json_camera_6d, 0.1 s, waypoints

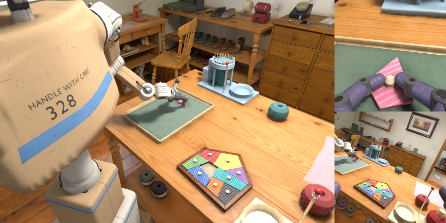R -24 230 346, 42 -48 77, 87 -3 -50, 126, tips 0 -74 146, 0 74 147. L 84 -75 1284, 48 8 87, 82 32 -48, 12, tips 0 14 146, 0 -14 146. Base. Camera 724, -3 -81 -59
{"right": {"position": [-0.024, 0.230, 0.346], "rotation": [-0.260, -0.875, -0.409, 0.867, -0.026, -0.497], "gripper": 0.126, "thumb": [0.000, -0.074, 0.146], "index": [0.000, 0.074, 0.147]}, "left": {"position": [0.084, -0.075, 1.284], "rotation": [0.316, -0.945, -0.083, 0.819, 0.315, -0.480], "gripper": 0.012, "thumb": [0.000, 0.014, 0.146], "index": [0.000, -0.014, 0.146]}, "base": [0.000, 0.000, 0.000]}

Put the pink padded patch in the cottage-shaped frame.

{"right": {"position": [-0.024, 0.230, 0.346], "rotation": [-0.261, -0.875, -0.408, 0.867, -0.027, -0.498], "gripper": 0.126, "thumb": [0.000, -0.074, 0.146], "index": [0.000, 0.074, 0.147]}, "left": {"position": [0.084, -0.074, 1.285], "rotation": [0.317, -0.945, -0.081, 0.819, 0.316, -0.479], "gripper": 0.000, "thumb": [0.000, 0.009, 0.144], "index": [0.000, -0.007, 0.144]}, "base": [0.000, 0.000, -0.001]}
